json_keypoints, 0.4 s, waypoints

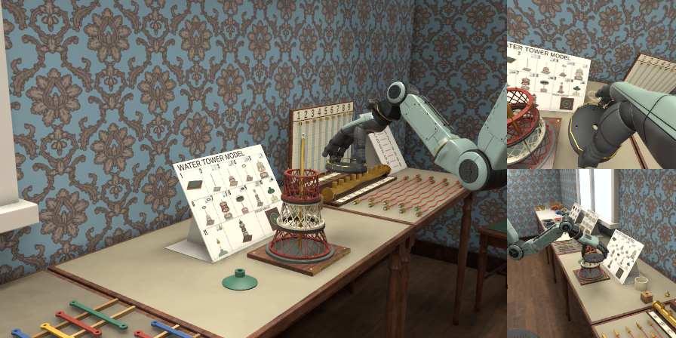R 648 -197 1014, 14 29 -95, 91 -41 1, 115, tips 9 0 149, 30 148 138, 6 134 148, -16 132 143. Base. Camera -58 1256 1348, 57 -79 -22, -81 -59 1
{"arm": {"points": [631.2, -232.1, 1127.2, 586.6, -169.5, 1013.0, 709.8, -225.0, 1014.4], "thumb": [9.3, -0.4, 148.9], "index": [29.7, 147.9, 137.7], "middle": [5.7, 134.0, 148.4], "ring": [-16.4, 132.4, 143.4]}, "base": [0.0, 0.0, 0.000]}

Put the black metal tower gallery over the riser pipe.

{"arm": {"points": [652.0, -135.8, 1256.1, 608.9, -77.2, 1141.6, 723.7, -130.0, 1141.1], "thumb": [6.6, 25.4, 150.1], "index": [29.6, 147.9, 137.7], "middle": [7.5, 122.5, 150.4], "ring": [-15.7, 119.0, 147.3]}, "base": [-0.1, 0.0, 0.000]}
